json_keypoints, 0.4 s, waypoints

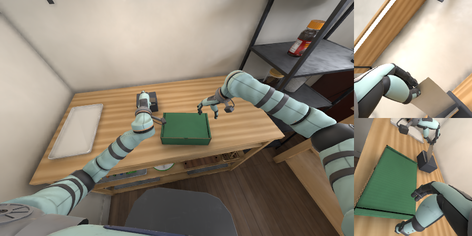R 499 -97 935, -8 -16 -98, 43 89 -18, 63, tips 13 1 105, 18 77 105, 4 77 106. L 548 203 968, 75 22 -63, -60 -18 -78, 0, tips 13 -36 102, 18 -44 104, 3 -46 104. Base. Head 6 46. Camera 132 9 1372, 60 7 -79, 10 -99 -1
{"right": {"points": [509.0, -78.3, 1052.9, 481.0, -134.0, 942.2, 516.7, -60.1, 927.4], "thumb": [12.9, 1.3, 104.6], "index": [18.0, 77.5, 105.0], "middle": [3.7, 77.2, 105.5]}, "left": {"points": [458.9, 177.0, 1043.6, 542.4, 201.3, 960.2, 554.4, 204.9, 975.8], "thumb": [13.1, -35.9, 102.4], "index": [18.2, -44.0, 104.1], "middle": [3.3, -46.2, 103.8]}, "base": [0.0, 0.0, 0.000], "head": [0.100, 0.801]}

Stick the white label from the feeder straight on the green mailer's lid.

{"right": {"points": [508.5, -78.8, 1052.6, 480.5, -134.4, 941.8, 516.2, -60.4, 927.1], "thumb": [13.0, 1.2, 104.5], "index": [18.0, 77.3, 105.0], "middle": [3.7, 77.1, 105.6]}, "left": {"points": [411.4, 98.1, 1056.2, 502.2, 114.0, 978.6, 513.4, 116.9, 995.0], "thumb": [14.1, -45.5, 98.7], "index": [17.5, -37.1, 101.1], "middle": [3.2, -42.2, 103.1]}, "base": [0.1, 0.4, 0.000], "head": [0.102, 0.800]}
